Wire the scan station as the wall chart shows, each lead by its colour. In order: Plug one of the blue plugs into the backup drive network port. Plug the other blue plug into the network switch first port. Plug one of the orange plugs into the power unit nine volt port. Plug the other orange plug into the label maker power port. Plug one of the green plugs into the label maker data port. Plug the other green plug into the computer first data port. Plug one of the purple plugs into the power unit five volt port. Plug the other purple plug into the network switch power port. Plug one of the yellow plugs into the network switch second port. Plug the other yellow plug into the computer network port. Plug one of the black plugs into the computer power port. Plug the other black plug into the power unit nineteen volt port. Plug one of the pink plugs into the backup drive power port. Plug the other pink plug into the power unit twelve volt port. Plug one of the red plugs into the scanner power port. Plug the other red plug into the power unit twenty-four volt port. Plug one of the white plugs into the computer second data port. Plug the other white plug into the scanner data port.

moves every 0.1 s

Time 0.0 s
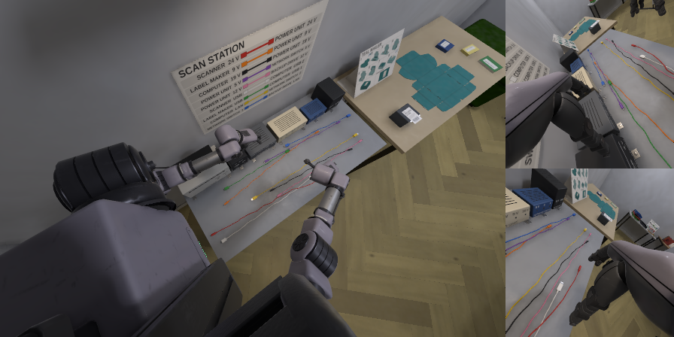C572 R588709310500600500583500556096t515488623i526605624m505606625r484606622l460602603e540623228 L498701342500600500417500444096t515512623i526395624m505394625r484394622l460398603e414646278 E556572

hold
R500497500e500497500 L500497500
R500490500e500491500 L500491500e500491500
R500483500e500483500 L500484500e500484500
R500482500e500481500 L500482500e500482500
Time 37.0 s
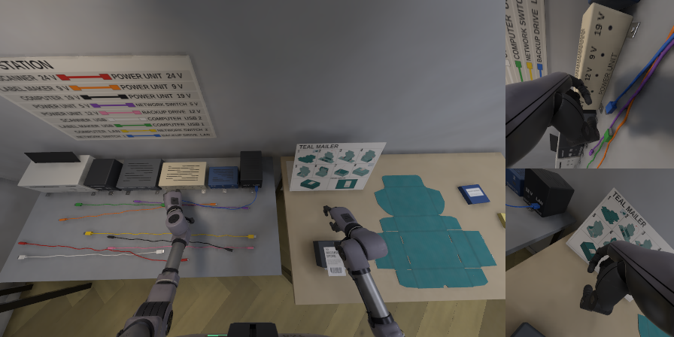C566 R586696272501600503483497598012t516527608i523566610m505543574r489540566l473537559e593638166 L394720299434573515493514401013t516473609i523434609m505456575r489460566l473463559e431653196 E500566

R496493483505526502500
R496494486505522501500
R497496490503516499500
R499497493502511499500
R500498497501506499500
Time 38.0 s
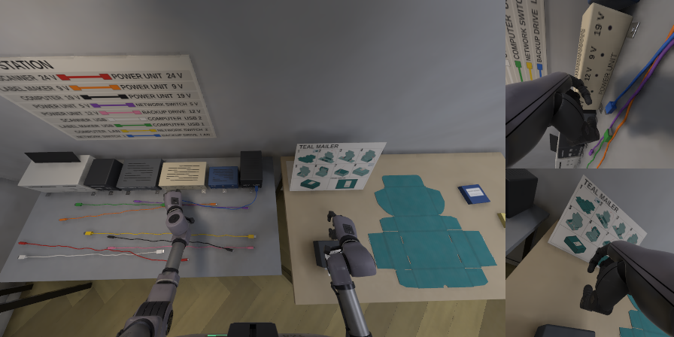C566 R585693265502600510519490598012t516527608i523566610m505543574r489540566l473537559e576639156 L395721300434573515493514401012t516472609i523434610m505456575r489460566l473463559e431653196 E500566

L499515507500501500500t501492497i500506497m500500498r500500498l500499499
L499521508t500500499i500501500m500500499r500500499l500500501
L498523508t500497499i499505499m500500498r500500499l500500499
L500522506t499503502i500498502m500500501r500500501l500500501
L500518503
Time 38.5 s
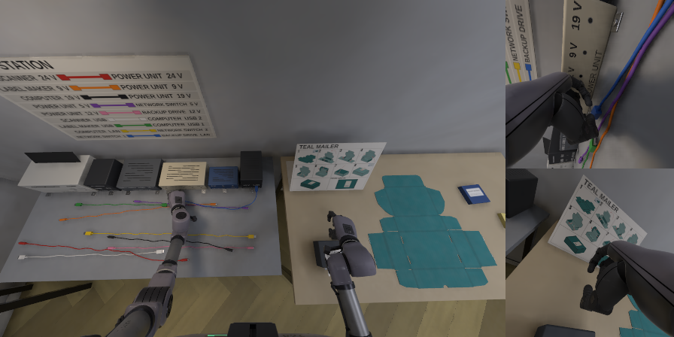C566 R585693265502600510519490598012t516527608i523566610m505543574r489540566l473537559e576639156 L394731303433573516493515401007t516469608i522438609m505456573r489460566l473462559e429653205 E500566

L500513501
L499509500
L500505500
hold
R500500500 Lt501500500
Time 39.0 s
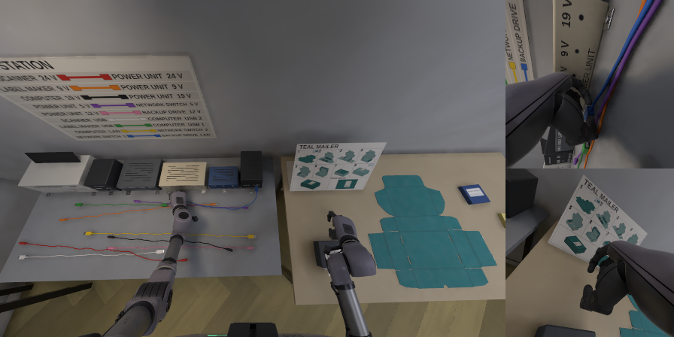C566 R585693265502600510519490598012t516527608i523566610m505543574r489540566l473537559e576639156 L394734304434573516493515401010t515471608i522436609m505456574r489460566l473462560e428653208 E500566

L500502499t501495500i500503500
Lt501494500i500505500
Lt501495500
Lt501500500i500504500
Lt502493496i499508496m500500499r500500499l500500499
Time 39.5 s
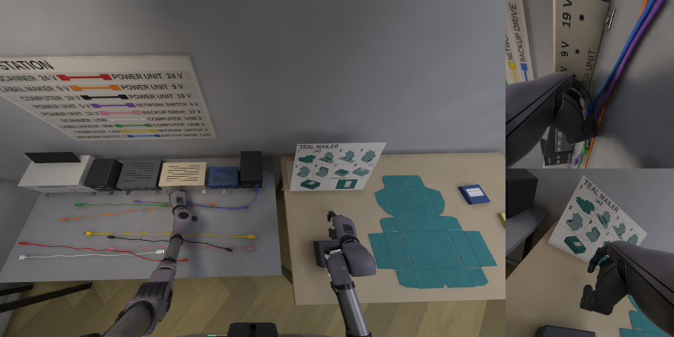C566 R585693265502600510519490598012t516527608i523566610m505543574r489540566l473537559e576639156 L394734304434573516492515401005t514468608i522440609m505456574r489460566l473462560e428653208 E500566

Lt504483491i499516490m500500497r500500497l500500497
Lt505475486i498522485
Lm500500497r500500497l500500497
Lm500500497r500500497l500500498
Lt505475486m500500497l500500498
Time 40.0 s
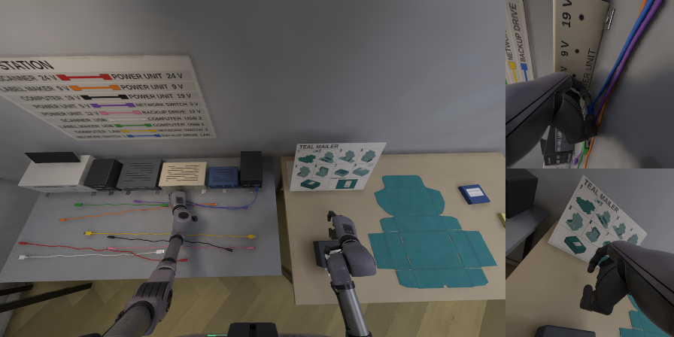C566 R585693265502600510519490598012t516527608i523566610m505543574r489540566l473537559e576639156 L394734304434573516492515401003t514467608i522441609m505456570r489460562l473462556e428653208 E500566

Li498523484m500500497r500500497l500500498
hold
Lt505475485m500500497r500499497l500499498
L501498496
L502492491m500500497r500499498l500499498
L506483485499501499500t505476486i498522484r500499498
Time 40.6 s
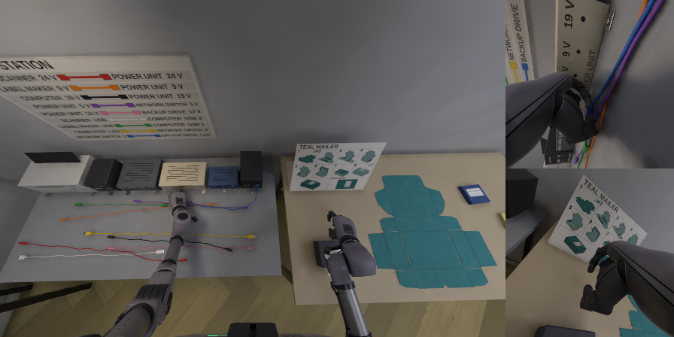C566 R585693265502600510519490598012t516527608i523566610m505543574r489540566l473537559e576639156 L394732302434573516492515401003t514467608i522441610m505456565r488459557l473461552e429653206 E500566

L514476479498501498500t504480489i498518488m500499497l500499498
L527475473495501496500t504482491i499517490r500499499
L541479467492502493500t504480489i498519488m500499499r500499499l500499499
L551485466490504491500t505478488i499521486
L556489467488508491500t505476485i498523483r500499500
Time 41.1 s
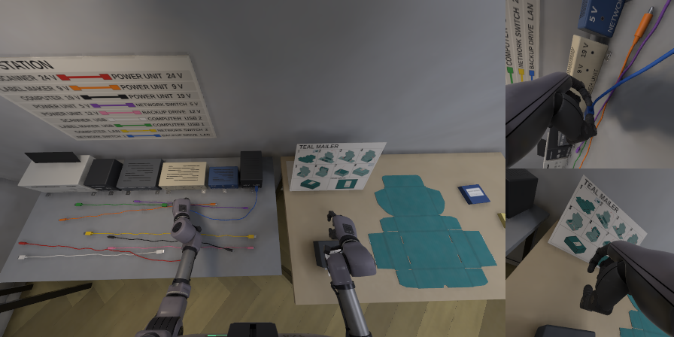C566 R585693265502600510519490598012t516527608i523566610m505543574r489540566l473537559e576639156 L410722288443581510489505401004t514467608i522441610m505455562r488457555l472460550e442653185 E500566

L552493475489514492500t505474484i498524482
L543495486491521493500
L535497494495526494500
L531497499498528496500
L533497500501529496500
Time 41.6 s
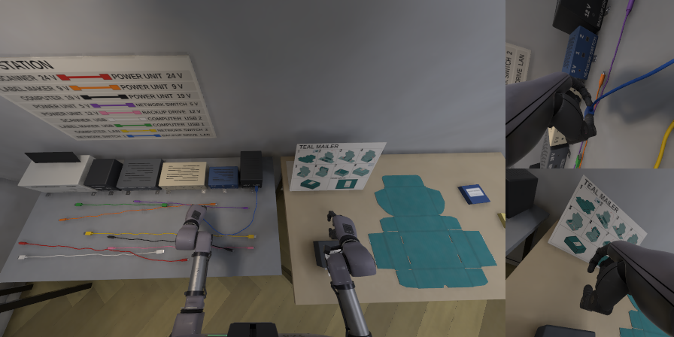C566 R585693265502600510519490598012t516527608i523566610m505543574r489540566l473537559e576639156 L432720281457588518454496411003t513466608i522441610m505455562r488457555l472460550e454651177 E500566

L535496502504529497500
L534495508507529497500
L533495516509529498500
L530495526510528499500
L528496533512527500500
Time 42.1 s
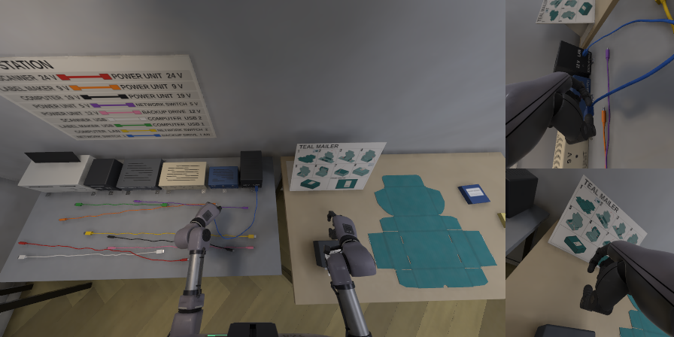C566 R585693265502600509519490598012t516527608i523566610m505543574r489540566l473537559e576639156 L450718288475585546417506445003t513466608i522441610m505455562r488457555l472460550e453651179 E500566

L524496535512524500500
L520497534512521499500
L515497529510517498500
L510498522507513499500
L506499514504508499500
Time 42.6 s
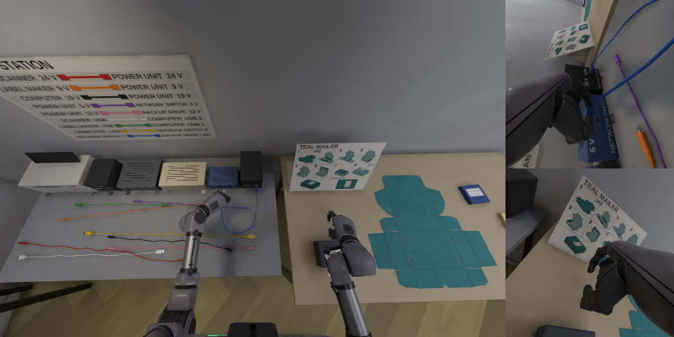C566 R585693265502600510519490598012t516527608i523566610m505543574r489540566l473537559e576639156 L461715304495574567404514478003t513466608i522441610m505455562r488457555l472460550e447654192 E500566

Lt507476486i498522484
Lt507481489i499519487m500500499r500500499l500499500
Lt506485493i499515491m500499499l500499499
Lt504488494i499512493
L500500501
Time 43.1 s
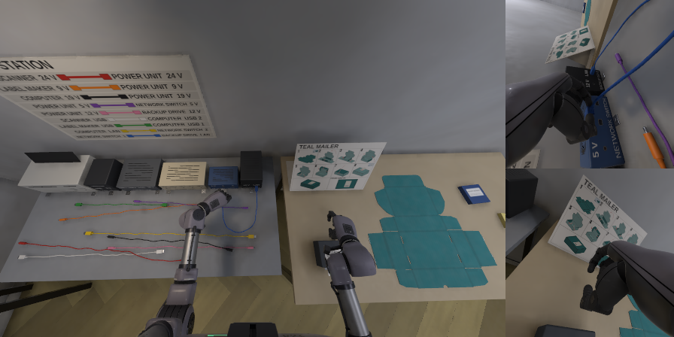C566 R585693265502600510519490598012t516527608i523566610m505543574r489540566l473537559e576639156 L462715305498573568403515481004t515467609i522441610m505454561r488457555l472459550e446654195 E500566

Lm500501501r500500501l500500501
hold
hold
L500509500500502500500
L499518501500503501500
L499523504500504501500
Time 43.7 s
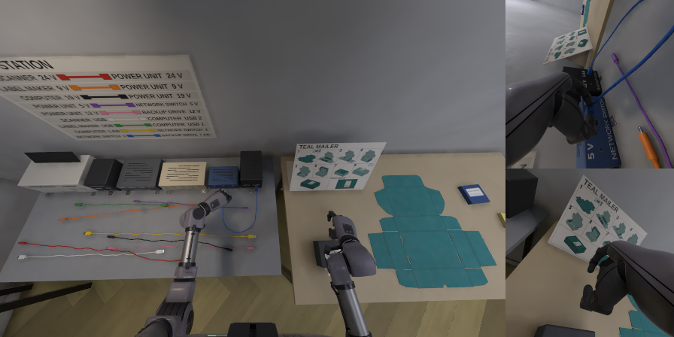C566 R585693265502600510519490598012t516527608i523566610m505543574r489540566l473537559e576639156 L462719305499574568403514483004t515467608i522441610m505455562r488457556l472459551e445655197 E500566

L499520506500503500500t503486494i499514492l500501500
L499515508499503500500t503488494i499512493
L499508508t504485493i499515491
L500503506t503486494i499514492
Lt503488494i499512493
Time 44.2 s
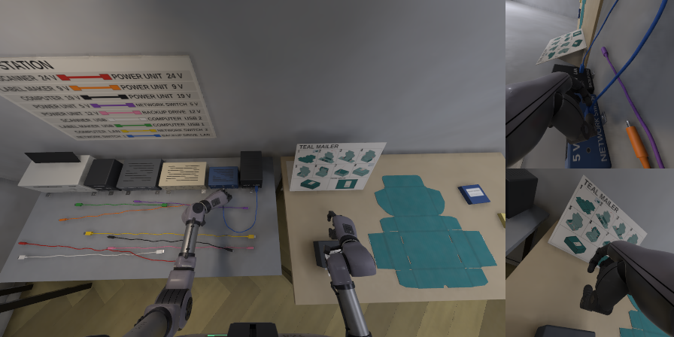C566 R585693265502600510519490598012t516527608i523566610m505543574r489540566l473537559e576639156 L461725309502574567402514487004t515467609i522441610m505455562r488457556l472460551e443655204 E500566

hold
L500500500
hold
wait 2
L500500501
L500499505
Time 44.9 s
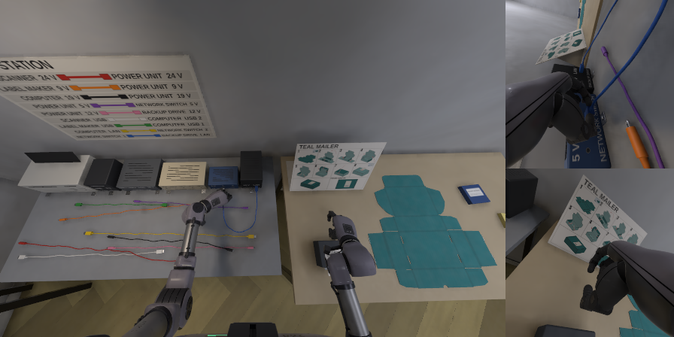C566 R585693265502600510519490598012t516527608i523566610m505543574r489540566l473537559e576639156 L462725309501574567402514487004t515467608i522441610m505455562r488457556l472460551e443655204 E500566

L500499508
L500499508
L500500505
L500500503
L500499504
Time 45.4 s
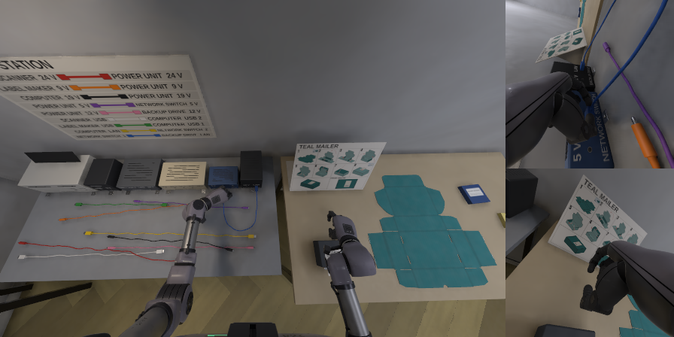C566 R585693265502600509519490598012t516527608i523566610m505543574r489540566l473537559e576639156 L462725312502574567402514487004t515467608i522441610m505455562r488457556l472460551e443654207 E500566

L500499505t503486494i499514492
L499499505t503484492i499516490
L499499505t503481490i499518488
Lt503479489i498520487
Lt504477487i498522485
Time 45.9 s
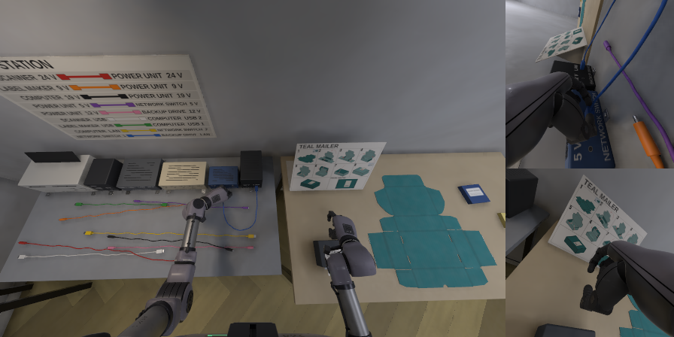C566 R585693265502600509519490598012t516527608i523566610m505543574r489540566l473537559e576639156 L461725313502574567402514487003t515467608i522441610m505455562r488457556l472460551e443654208 E500566

L500499503t505475485i498523482
hold
L500499503
L500499505
L500498507
L500497509
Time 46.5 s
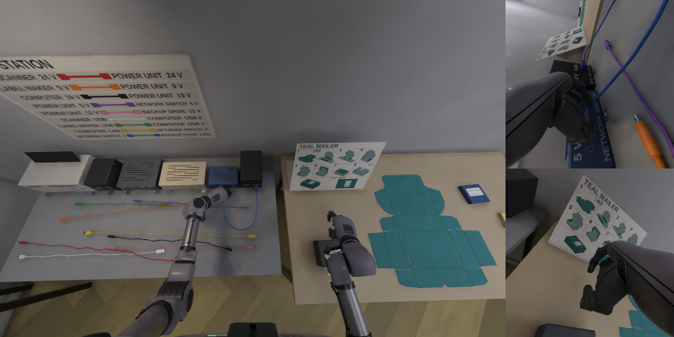C566 R585693265502600509519490598012t516527608i523566610m505543574r489540566l473537559e576639156 L462725313502574567402514487003t515467608i522441610m505455562r488457556l472460551e443654209 E500566

L499497511
L499497513
L499496514
hold
hold
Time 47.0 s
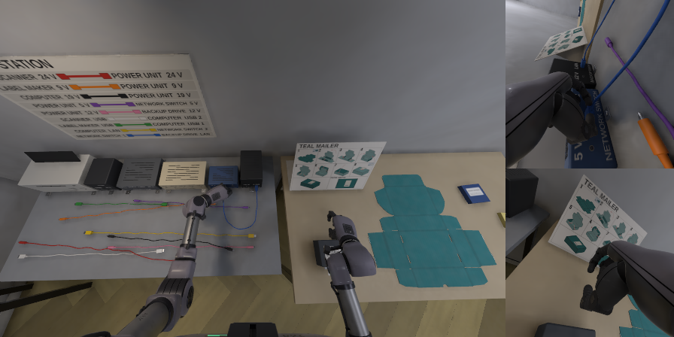C566 R585693264502600509519490598012t516527608i523566610m505543574r489540566l473537559e576639156 L461725315502575567402514487004t515467608i522441609m505455562r488457556l472460551e443654211 E500566

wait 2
L500497507
L500498504
L500499501
L500500499t503480490i499519488
Lt501493497i500507497
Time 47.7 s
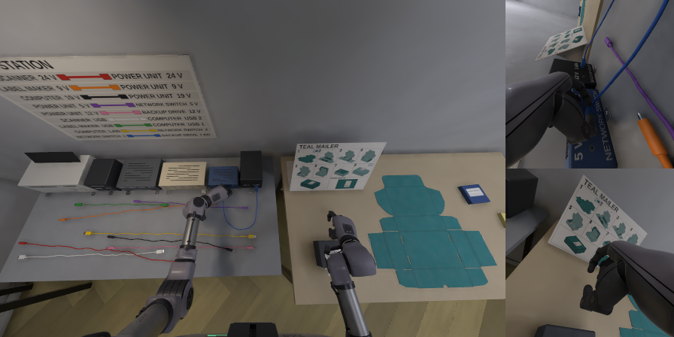C566 R585693265502600510519490598012t516527608i523566610m505543574r489540566l473537559e576639156 L461725314502574567402514487004t515467609i522441610m505455562r488457556l472460551e443654210 E500566

L500500501t500501500i500500499
Li500499500
Lt500501500i500499500
Lt500501500i500499500
L500499500t500502500i500497500
L500492497t500503500
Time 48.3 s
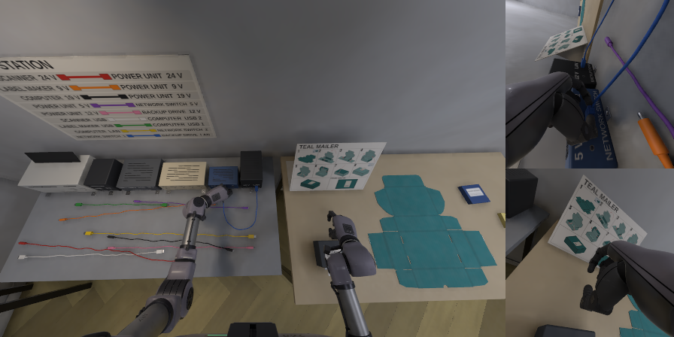C566 R585693265502600510519490598012t516527608i523566610m505543574r489540566l473537559e576639156 L461725315501574567402514487007t515469609i522439610m505455562r488457556l472460551e443654210 E500566

L500483492t500502500
L501474484t501500500m500501505r500502504l500502504
L501471477m500501506r500501505l500501504
L501475477m500500506r500501505l500501505
L501482480m500500506r500501505l500501505
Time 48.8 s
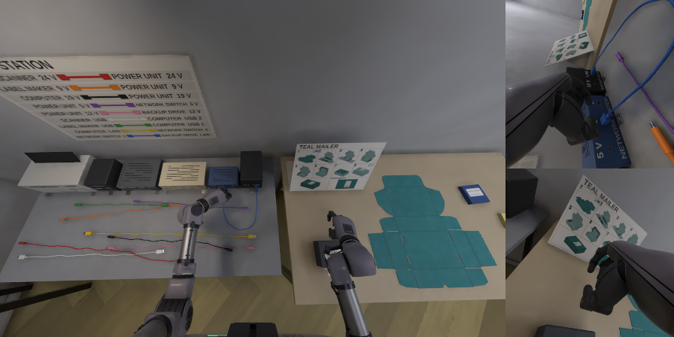C566 R585693265502600509519490598012t516527608i523566610m505543574r489540566l473537559e576639156 L462713306501574567402514487009t516470609i522437610m505456568r488458560l473461555e444655197 E500566

L501491490m500500506r500501505
L500497497r500501504l500501503
Lm500500502
Lr500501501
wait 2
B500501500
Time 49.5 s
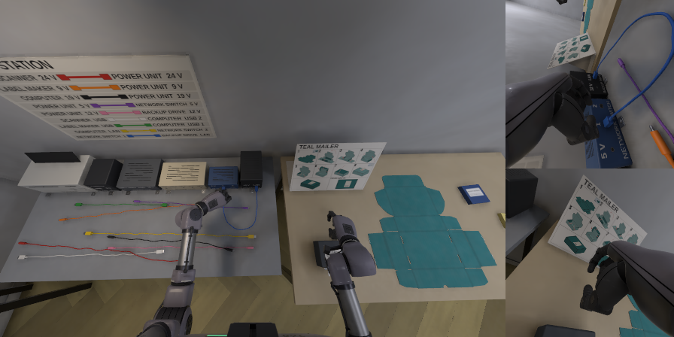C566 R585693265502600510519490598012t516527608i523566610m505543574r489540566l473537559e576639156 L462711304501574567402514487009t516470609i522437610m505456574r489460566l473463559e445654194 E500566

B500504500
B500511500
B500520500
B499528500
B499535500
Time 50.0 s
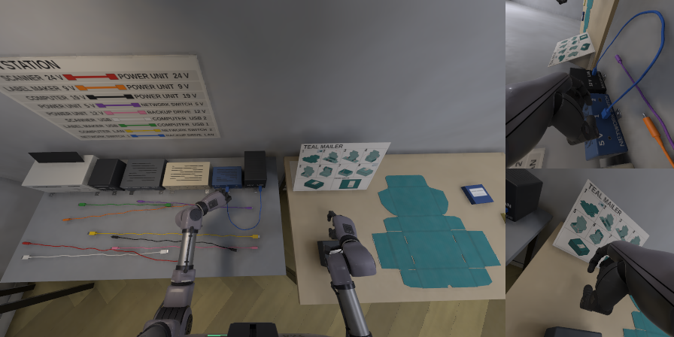C566 R585693265502600510519490598012t516527608i523566610m505543574r489540566l473537559e574639156 L462711304501574567402514487009t516470609i522437610m505456574r489460566l473463559e443654193 E500566

B499542499
B499549499
B499555500
B498562500
B498566500
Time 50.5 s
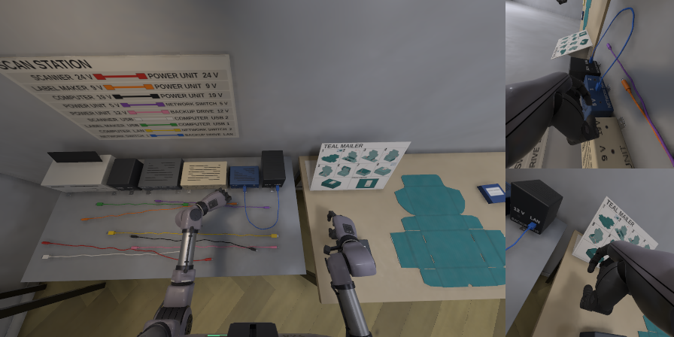C566 R585693265502600510519490598012t516527608i523566610m505543574r489540566l473537559e576639156 L462711304501574567402514487009t516470609i522437610m505456574r489460566l473463559e445654194 E500566

B498569499
B499572499
B499576499
B499577500
B498577500
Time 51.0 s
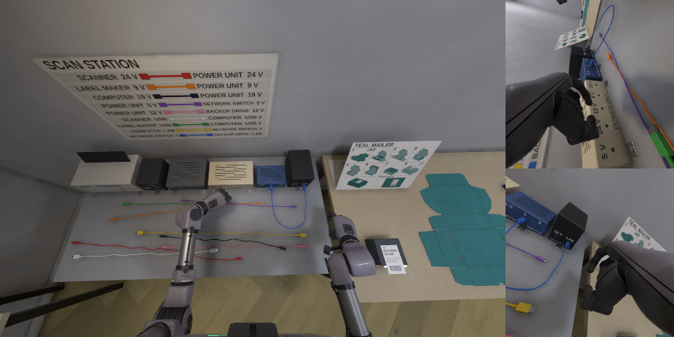C566 R585693265502600510519490598012t516527608i523566610m505543574r489540566l473537559e576639156 L462711304501574567402514487009t516470609i522437610m505456574r489460566l473463559e445654194 E500566

B498576499
B498573499
B498572499
B498568500
B499562500
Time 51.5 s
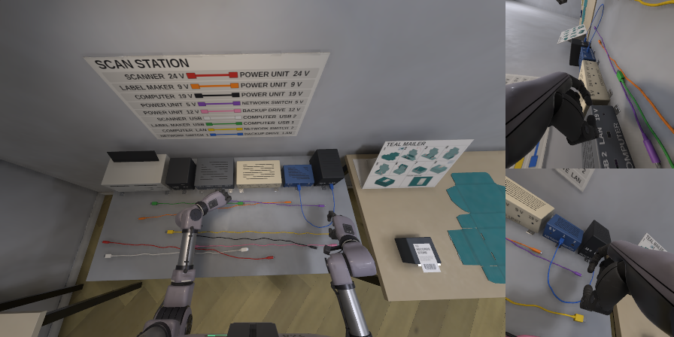C566 R584693265502600510519490598012t516527608i523566610m505543574r489540566l473537559e576639156 L461711304501574567402514487009t516470609i522437610m505456574r489460566l473463559e445654194 E500566

B499558500
B499554499
B499546500
B499539500
B499531500
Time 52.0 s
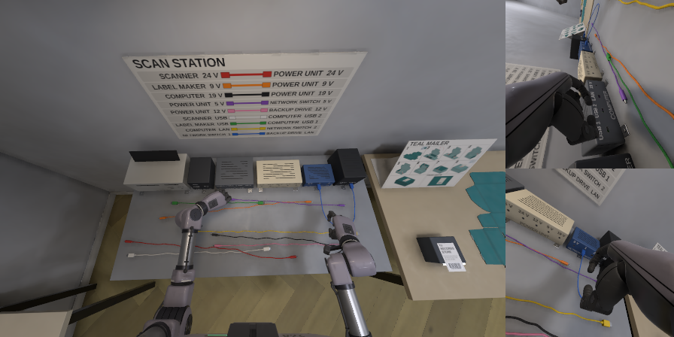C566 R585693265502600510519490598012t516527608i523566610m505543574r489540566l473537559e576639156 L462711304501574567402514487009t516470609i522437610m505456574r489460566l473463559e445654194 E500566

B500524499
B500516500
B500507500
hold
hold
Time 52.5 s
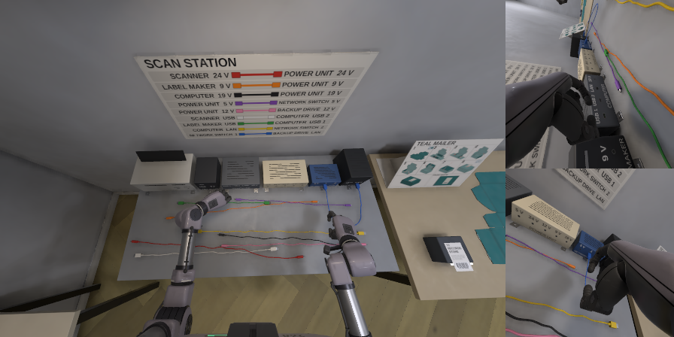C566 R585693265502600510519490598012t516527608i523566610m505543574r489540566l473537559e576639156 L462711304501574567402514487009t516470609i522437610m505456574r489460566l473463559e445654194 E500566

hold
hold
hold
hold
R505505509500500499500t500501500i500499500 L495500494499496500500t500501500i500499500
R511511518500500497500t500504499i500497499 L488500489497491499500
